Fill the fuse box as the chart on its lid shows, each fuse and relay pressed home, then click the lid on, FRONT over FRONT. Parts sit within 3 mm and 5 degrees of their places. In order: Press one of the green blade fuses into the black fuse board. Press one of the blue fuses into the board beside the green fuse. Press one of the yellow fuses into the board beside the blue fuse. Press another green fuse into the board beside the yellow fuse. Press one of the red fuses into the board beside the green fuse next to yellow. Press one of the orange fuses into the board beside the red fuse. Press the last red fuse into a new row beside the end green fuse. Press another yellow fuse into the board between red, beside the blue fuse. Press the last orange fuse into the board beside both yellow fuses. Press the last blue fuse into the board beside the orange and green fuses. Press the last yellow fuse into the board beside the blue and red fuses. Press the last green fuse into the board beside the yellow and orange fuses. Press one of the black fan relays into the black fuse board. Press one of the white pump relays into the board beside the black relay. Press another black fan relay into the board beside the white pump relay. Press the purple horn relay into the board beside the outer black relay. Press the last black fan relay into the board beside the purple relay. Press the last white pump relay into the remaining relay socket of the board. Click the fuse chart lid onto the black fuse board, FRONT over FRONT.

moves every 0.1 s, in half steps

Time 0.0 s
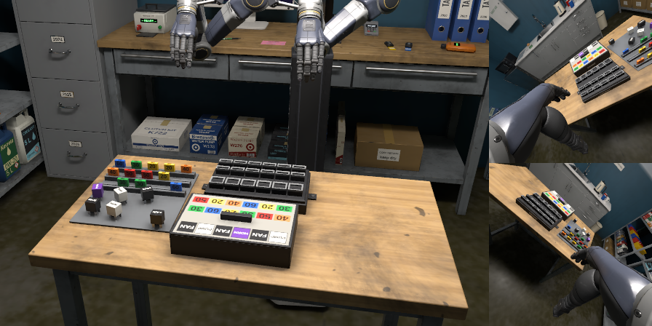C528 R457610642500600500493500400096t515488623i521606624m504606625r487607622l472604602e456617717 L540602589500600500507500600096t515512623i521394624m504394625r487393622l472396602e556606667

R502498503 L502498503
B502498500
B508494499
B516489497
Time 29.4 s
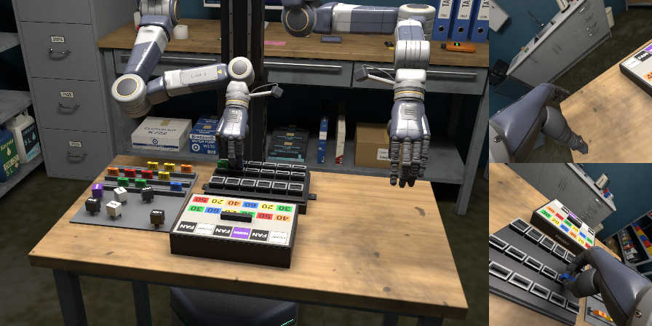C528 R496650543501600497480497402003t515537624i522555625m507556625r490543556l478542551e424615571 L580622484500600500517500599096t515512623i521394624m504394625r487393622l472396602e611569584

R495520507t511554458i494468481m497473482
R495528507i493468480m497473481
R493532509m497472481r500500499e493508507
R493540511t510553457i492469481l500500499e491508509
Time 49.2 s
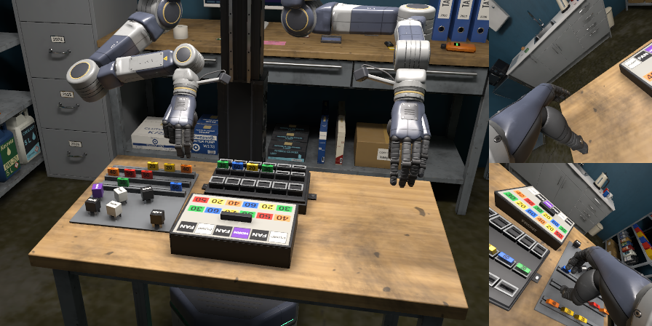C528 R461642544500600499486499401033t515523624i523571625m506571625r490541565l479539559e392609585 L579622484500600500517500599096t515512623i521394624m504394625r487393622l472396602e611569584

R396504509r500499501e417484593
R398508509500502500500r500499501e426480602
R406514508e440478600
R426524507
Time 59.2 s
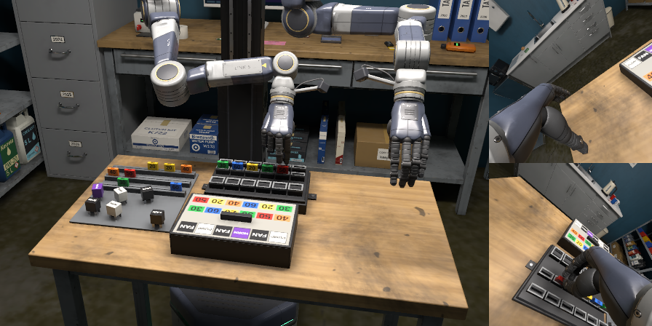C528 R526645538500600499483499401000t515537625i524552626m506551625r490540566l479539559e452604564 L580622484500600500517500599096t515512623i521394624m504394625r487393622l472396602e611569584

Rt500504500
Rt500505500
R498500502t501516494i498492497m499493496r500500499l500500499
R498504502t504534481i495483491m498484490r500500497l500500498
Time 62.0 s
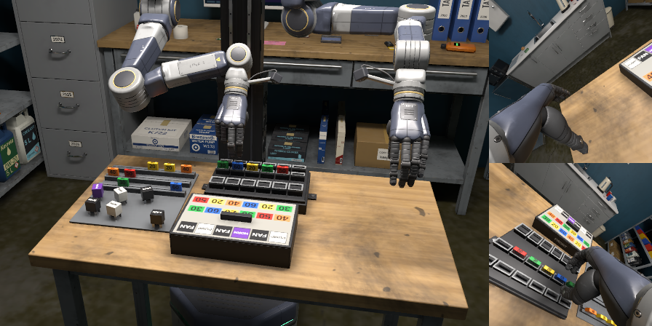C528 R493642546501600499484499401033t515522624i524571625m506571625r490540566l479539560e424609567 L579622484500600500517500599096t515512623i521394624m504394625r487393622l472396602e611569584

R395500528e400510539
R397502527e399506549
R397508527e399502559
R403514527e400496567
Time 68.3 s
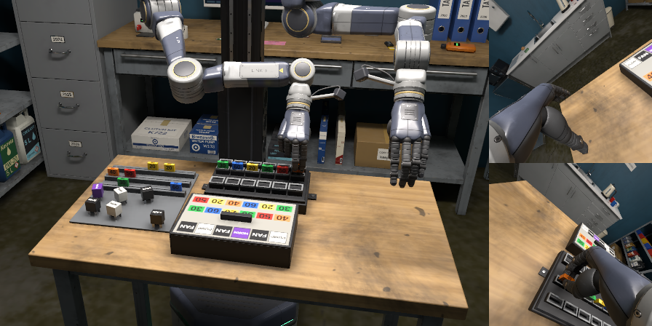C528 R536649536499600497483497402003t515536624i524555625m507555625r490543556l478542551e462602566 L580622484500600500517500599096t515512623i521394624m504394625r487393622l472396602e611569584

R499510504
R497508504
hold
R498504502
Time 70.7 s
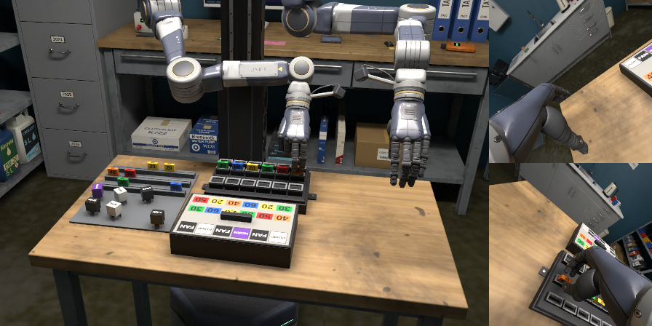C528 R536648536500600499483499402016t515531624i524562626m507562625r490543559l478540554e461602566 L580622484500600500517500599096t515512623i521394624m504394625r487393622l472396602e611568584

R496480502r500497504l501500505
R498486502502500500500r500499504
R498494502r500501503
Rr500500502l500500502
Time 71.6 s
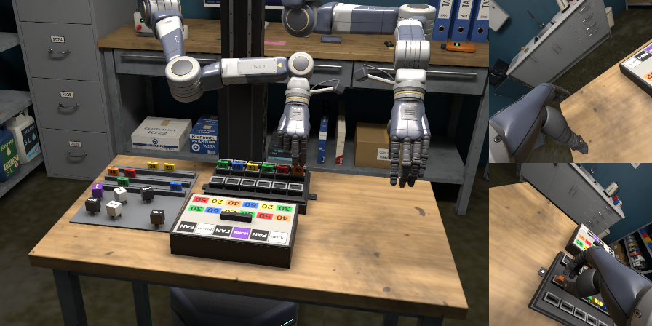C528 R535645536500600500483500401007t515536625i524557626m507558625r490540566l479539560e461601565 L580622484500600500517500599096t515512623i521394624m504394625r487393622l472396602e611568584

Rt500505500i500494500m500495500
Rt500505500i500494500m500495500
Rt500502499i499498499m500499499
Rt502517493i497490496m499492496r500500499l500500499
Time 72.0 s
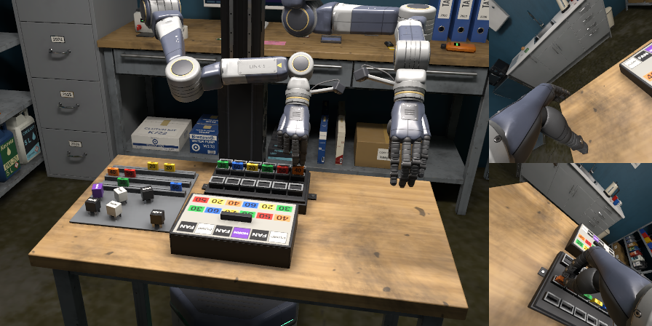C528 R535645536500600500483500401000t515541625i524551626m507553625r490540566l479539560e461601565 L580622484500600500517500599096t515512623i521394624m504394625r487393622l472396602e611568584

R498500502t505536480i494481491m498483490r500500497l500500497
R498504502t507542473i494478488m498479487l501500497
R498510502t505533481i495482491m498484491r500500497l501501497
R497514504t503523487i496488494m499489494r500500497l501501497
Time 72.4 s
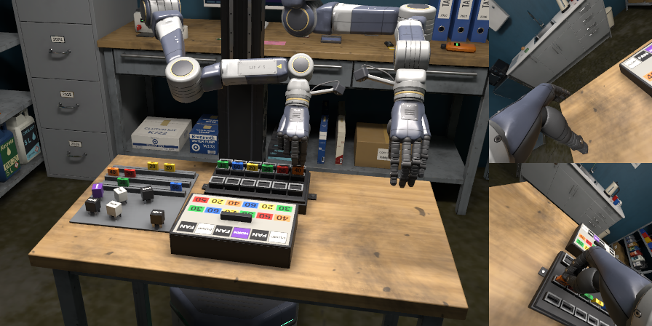C528 R535647536500600500483500401000t515548622i523548625m505549623r490540563l479540557e461602566 L580622484500600500517500599096t515512623i521394624m504394625r487393622l472396602e611568584

R497516506t502514493i498492497m499494497r500500497
R495522507t501507496i499497498m498498499r500500497l500500498
R495528509t499498500i498501501m498502502r500500497l500500498
R493534509t501507497i497495499m500498500l500500498
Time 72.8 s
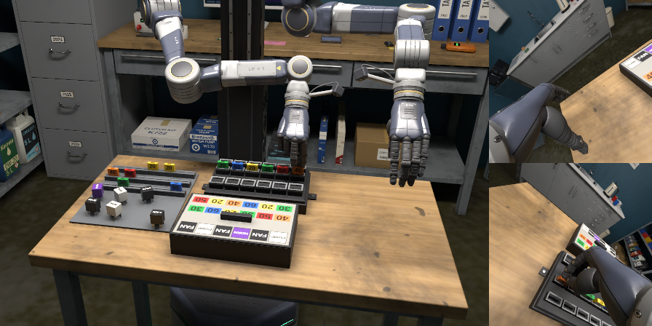C528 R536647536501600499483499401000t515547622i525549625m505549623r490540560l479540554e461603566 L579622484500600500517500599096t515512623i521394624m504394625r487393622l472396602e611568584

R493538509t505529482i494484492m499487492r499501499l500501499
R493540507t509545464i491475484m498477484l500501499
Rt510547459i490470481m497476482r500501499
Rt509546460r500501499l500501499
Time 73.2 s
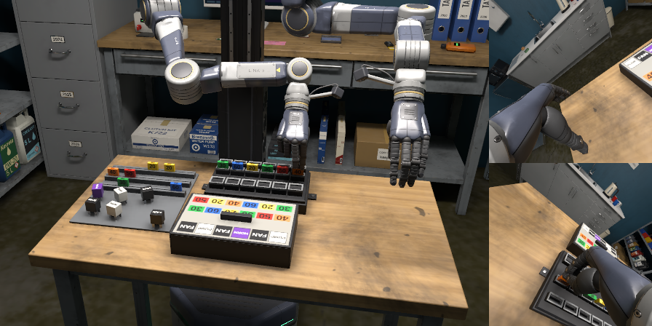C528 R536649536502600498483498401000t516549621i523549625m506549623r490541558l478541552e461603566 L579622484500600500517500599096t515512623i521394624m504394625r487393622l472396602e611569583

Ri490471481m497475482r500501498
R492530513t510544461i490472482r500501499l500500499
Rr500501499l500500499
hold
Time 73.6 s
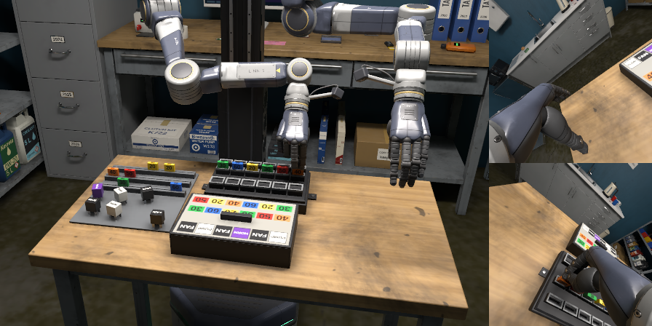C528 R535649536501600498483498402000t516552620i524548625m506548622r490542556l478542551e460604566 L579622484500600500517500599096t515512623i521394624m504394625r487393622l472396602e611569583

R494526513t509540465i491475484m498478484e498504500
R495516509t504522484i496489494m499492494r500499502l500499501e500498498
R497508506t499488501i501510501m500513502r500498507l501498506
R499500506t498466506i501523502m500526506r500498509l501498505
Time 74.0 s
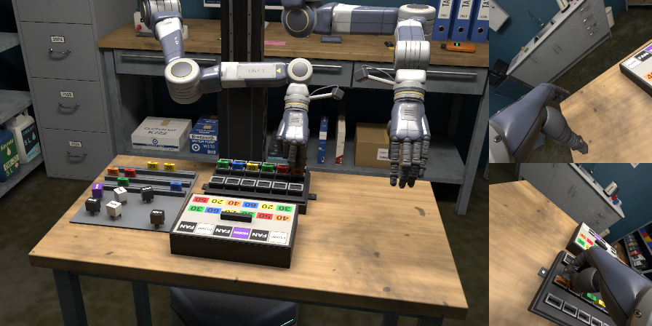C528 R535649535501600499483499402000t515561614i525547624m504544619r490541559l478541553e460603566 L579623484500600500517500599096t515512623i521394624m504394625r487393622l472396602e611569583

R497490506t498461510i500524502m501526507
R484474504i500521501m501515503r500500504l500500502
R464466505i499507500m501505501
R431472509t501497500i499501500m501502500l500500502
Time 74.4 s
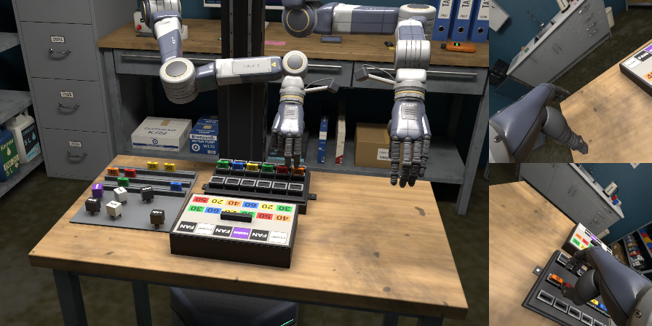C528 R532644536500600500483500401034t513523624i525573626m505570626r490540566l478540557e457602564 L580622484499600500517500599096t515512623i521394624m504394625r487393622l472396602e611569584

R403482512l500500502e414514489
R393492514t501500500e402518494
R393498514e402520505
R393502516i499499500m501500500e401522515
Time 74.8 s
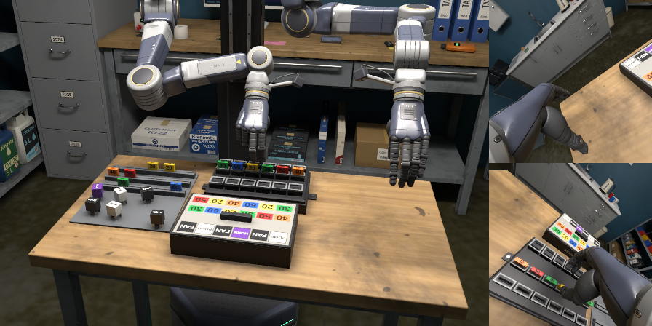C528 R510642539501600500483500401034t514522624i524571626m506571626r490540566l478540559e437606564 L579622484500600500517500599096t515512623i521394624m504394625r487393622l472396602e611569584

R393500514l501499501e400518523
R395500514e399516529
R395500514e400512537
R393500514e399508545
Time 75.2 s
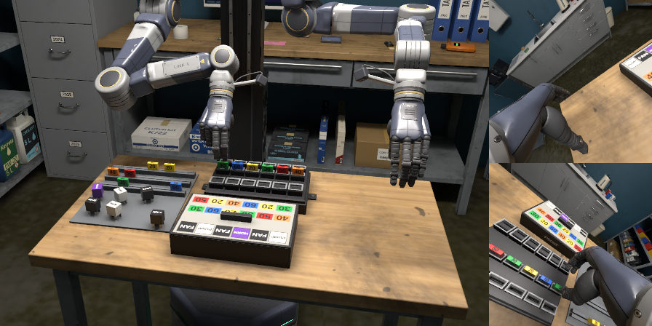C528 R484642541501600500484500401034t514522624i524571626m507571626r490540566l479539560e415610570 L580622484500600500517500599096t515512623i521394624m504394625r487393622l472396602e611569584

R393500514e398504555
R393500514e400500565
R393500514500500500500e401494577
R393500514e407488589
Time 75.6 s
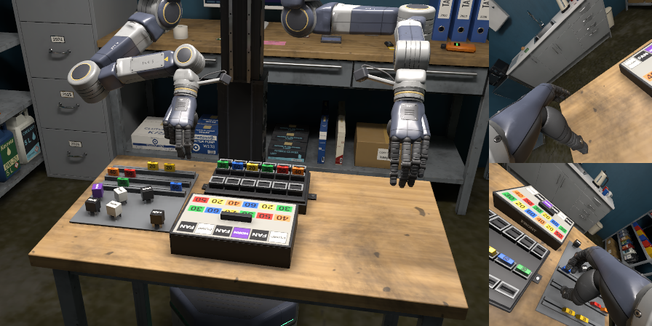C528 R461642544501600500484500401034t514522624i524571626m507571626r490540566l479539560e392610585 L579622484500600500517500599096t515512623i521394624m504394625r487393622l472396602e611569584

R393500514e414482598
R393502514e421476607
R393504512e432472614
R395510514e445470618
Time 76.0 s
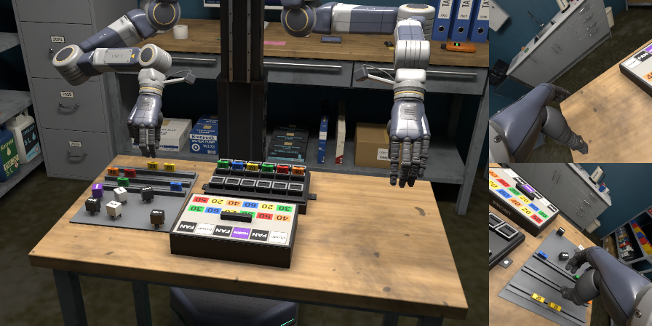C528 R441643546501600500484500401034t514522624i524571626m507571626r490540566l479539560e375605608 L579622484500600500517500599096t515512623i521394624m504394625r487393622l472396602e611569584

R405518512
R425526510
R448528507
R472524504
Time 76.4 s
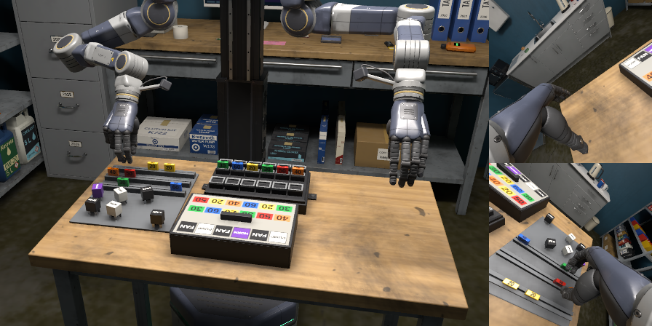C528 R423649548501600500484500401034t514522624i524571626m507571626r490540566l479539560e370601628 L579622484500600500517500599096t515512623i521394624m504394625r487393622l472396602e611569584

R488518502
R496514502
R500510502
hold
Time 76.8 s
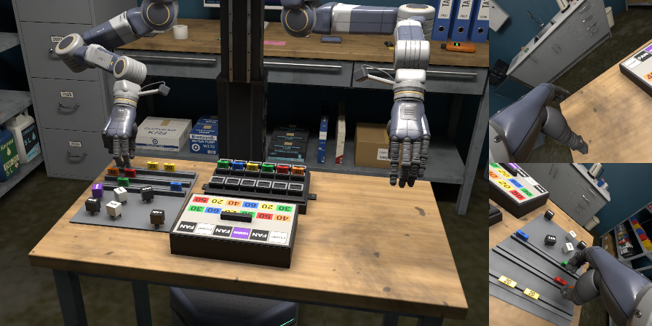C528 R423652548501600500484500401034t514522624i524571626m507571626r490540566l479539560e370602630 L579622484500600500517500599096t515512623i521394624m504394625r487393622l472396602e611569584

hold
R498500502
hold
R498502502t501504501i500494500m500494500
R500510502500498502500
R500518502t500505500i500494500m500494500
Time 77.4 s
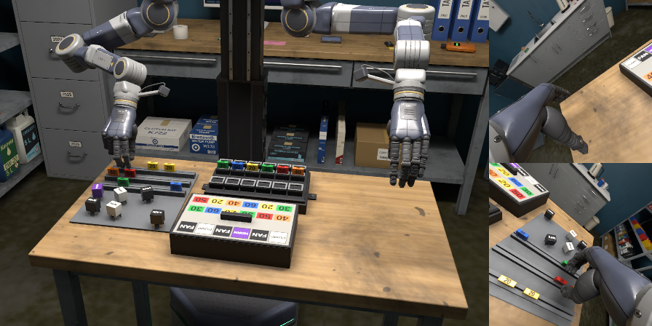C528 R423653548500600500484500401027t515525625i524566626m507567626r490540566l479539560e370603630 L579622484500600500517500599096t515512623i521394624m504394625r487393622l472396602e611569584

R500524502t500506500i500494500m500494500
R498526502t500506500i500494500m500494500
R498524502t500505500i500494500m500494500e502504502
R500518502t500506500i500493500m500494500
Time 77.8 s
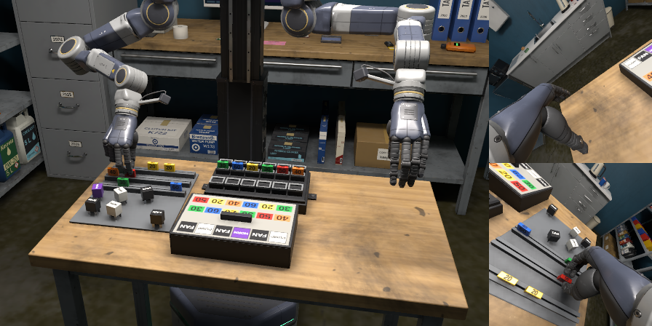C528 R423658548500600500484500401013t515531625i524559626m507560626r490540566l479539560e371604631 L579622484500600500517500599096t515512623i521394624m504394625r487393622l472396602e611569584

R500512502t500506500i500493500m500494500
R500506502t500506499i500493499m500494499
R498502502t500503499i500497499m500498499
Rt501512496i498494497m499495497r500500498l500501498
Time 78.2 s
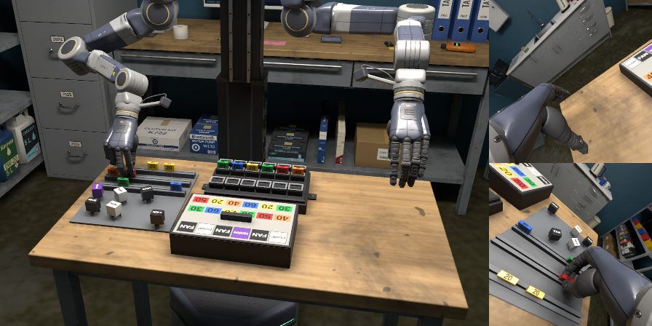C528 R423660548500600500485500401006t515534625i524554626m507555626r490540566l479539560e371605631 L579622484500600500517500599096t515512623i521394624m504394625r487393622l472396602e611569584

Rt502521492i497490495m499492495r500500497l500500497
Rt503524490i497488495m499489494
Rr500500497l501500497
Rr500500497
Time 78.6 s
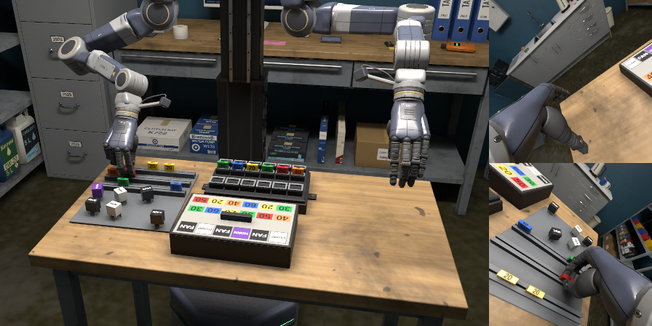C528 R423660548500600500485500401003t515536624i524555626m507555625r490540563l479539557e371605631 L579622484500600500517500599096t515512623i521394624m504394625r487393622l472396602e611569584

Ri497487495l501501498
R500492502t502522491r500500497l500500498
R500472502
R502446502m498490495r500500497l500500498
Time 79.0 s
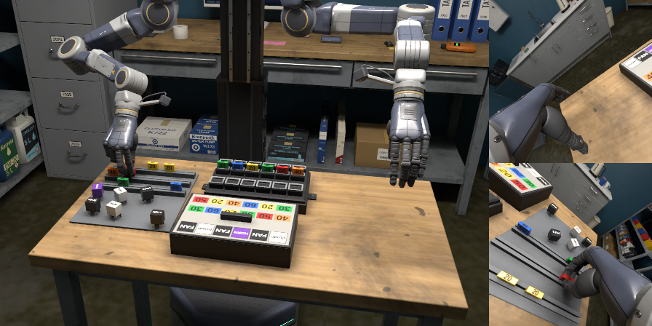C528 R423657548500600500484500401003t515536624i524554626m507555625r491540560l479539554e371604631 L579622484500600500517500599096t515512623i521394624m504394625r487393622l472396602e611569584

R511420505
R529412506498500500500e490476453
R562430508r499501498l500501499e502492421
R586456511e523514394
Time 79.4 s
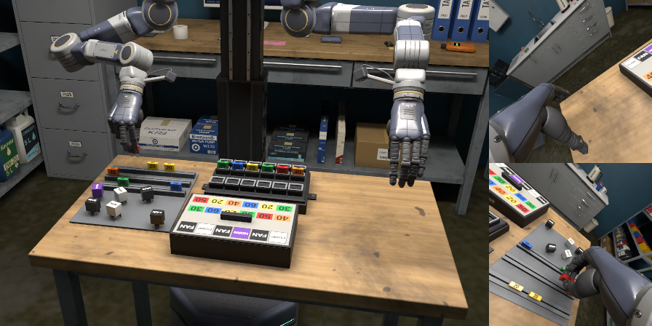C528 R430641549500600499485499401003t515536624i524554626m506555625r490540558l479540552e369600621 L579622484500600500517500599096t515512623i521394624m504394625r487393622l472396602e611569584

R600480511498500500500e545530383
R606494513r500502499l500501499e563534379
R609500514498500500500e579534379
R607502515e595532389
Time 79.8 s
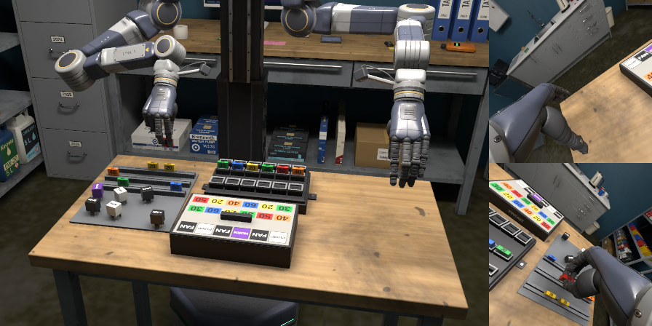C528 R450638551500600498484498401003t515536624i524554626m506555625r490542556l478541551e382607595 L579622484500600500517500599096t515512623i521394624m504394625r487393622l472396602e611569584

R607500515498500500500e606526400
R607500515498500500500e612520413
R607502514498500500500e616516429
R597510514e605512450
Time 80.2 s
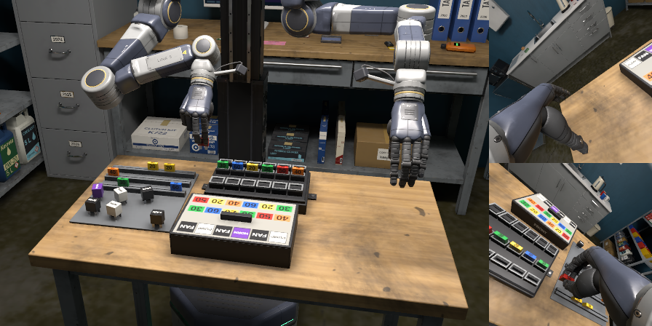C528 R473638553499600497484497401003t515536624i524554626m506555625r490543556l478541551e407612576 L580622484500600500517500599096t515512623i521394624m504394625r487393622l472396602e611569584

R574526511e575512474
R547532508
R521530507
R504522503
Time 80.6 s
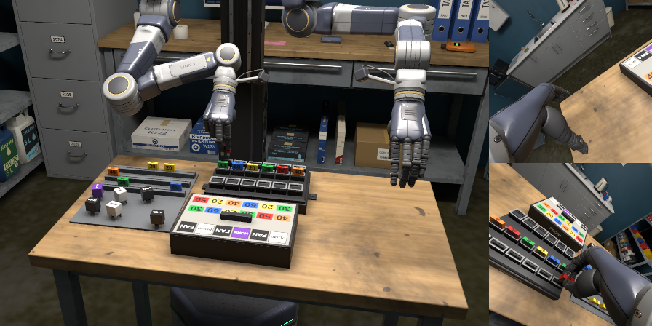C528 R488645555499600497484496401003t515536624i524554626m506555625r490543556l478541551e418615572 L580622484500600500517500599096t515512623i521394624m504394625r487393622l472396602e611569584

R498516502
R498510502
hold
hold
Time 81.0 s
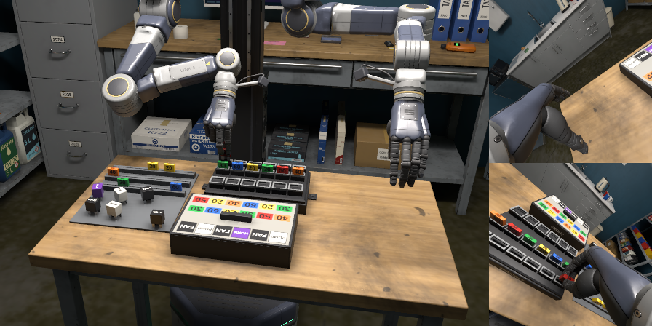C528 R488647555499600496484496401003t515536624i524554626m506555625r490543556l478541551e417616573 L579622484500600500517500599096t515512623i521394624m504394625r487393622l472396602e611569584

R498500502
hold
R498500502498502498500
R498504500498504496500
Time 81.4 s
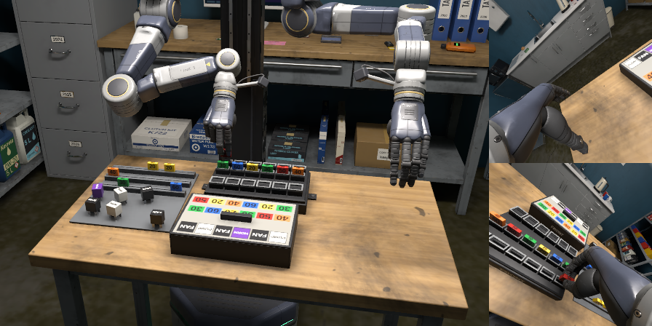C528 R488647555500600496483496401003t515536624i524554626m506555625r490543556l478541551e417616574 L579622484500600500517500599096t515512623i521394624m504394625r487393622l472396602e611569584

R498506500499506496500
R498510500
R498510502
R498508502
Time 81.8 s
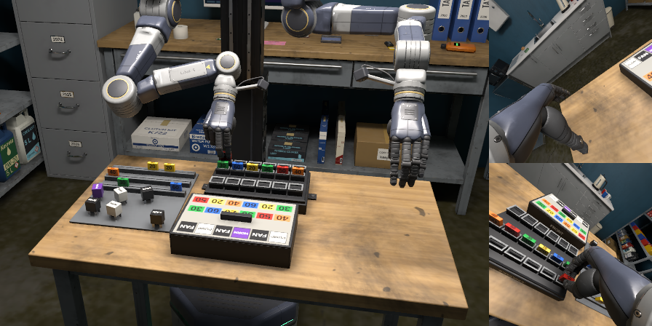C528 R488649554501600496481496402003t515536624i524554626m506555625r490543556l478541551e417617575 L580622484500600500517500599096t515512623i521394624m504394625r487393622l472396602e611569584

R498506502
R498506502
hold
hold
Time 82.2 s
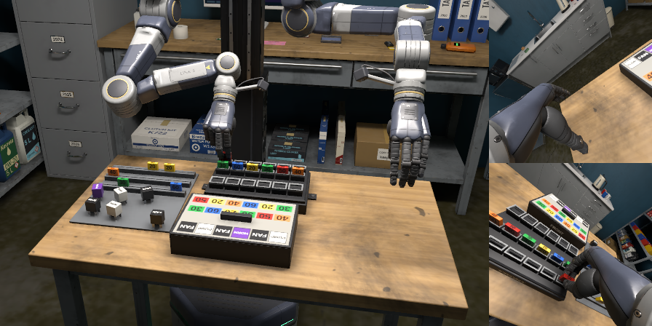C528 R488650554501600495481496402003t515536624i524554626m506555625r490543556l478541551e417617575 L580622484500600500517500599096t515512623i521394624m504394625r487393622l472396602e611569584

Rt504528488i496483493m500487494
R499506504t507544473i494474486m499479487r500500501l500500501
R497510504t511553459i492468480m497472481
R497516504t511553458i493468479
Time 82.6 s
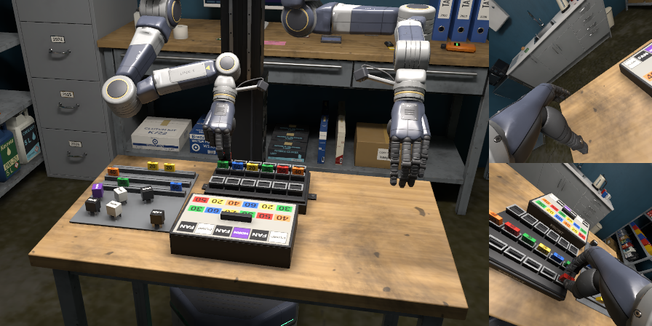C528 R488650554501600495480496402002t515537624i523554626m506555625r490542557l478541552e416617575 L580622484500600500517500599096t515512623i521394624m504394625r487393622l472396602e611569583

R497522506t511553458i492467479m497471480r500501499l500500499e492500503
R495528509
R493536509i492468480
R493542509
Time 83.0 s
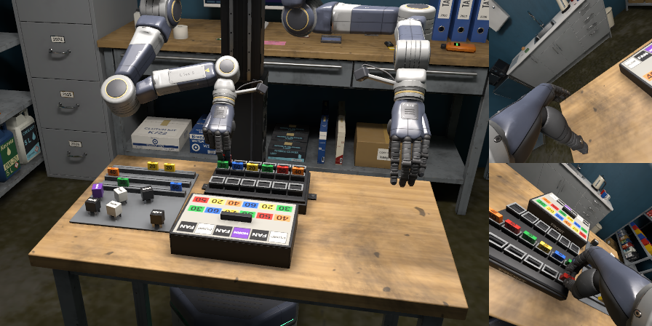C528 R488652555502600494480494402001t515538623i524554626m507555625r490543556l478541551e415617576 L580622484499600500517500599096t515512623i521394624m504394625r487393622l472396602e611569583

R493536509
hold
hold
R495524505t504532484i496483492m498484491
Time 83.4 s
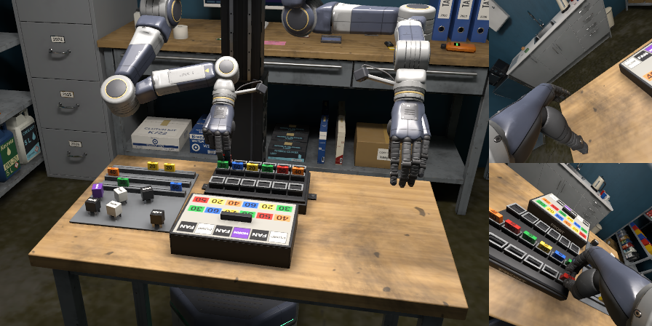C528 R488652555502600493481494402001t515538623i524554626m507554624r490543556l478541551e415618576 L580622484500600500517500599096t515512623i521394624m504394625r487393622l472396602e611569583

R497512504t500501500i500500501m500499500
R498506502t500499500i500502500m499501500
R500496502t499498499i499503499m499502500
R498476502t500498499i499503499m500504500
